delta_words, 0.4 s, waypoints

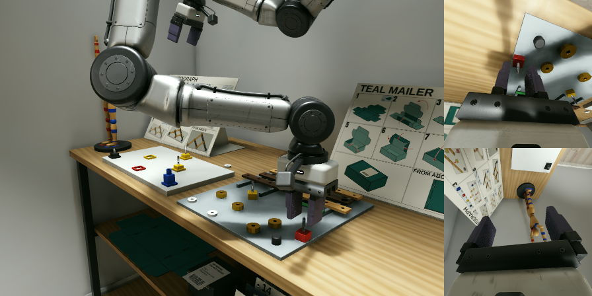R -128 -60 1193, -35 93 13, -50 -6 -86, 94. L 149 275 579, 0 100 0, -73 0 68, 31. Camera 336, 0 25 97, 100 1 0

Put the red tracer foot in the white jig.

R right 0 L down 33 ccw 1 tipleft 1
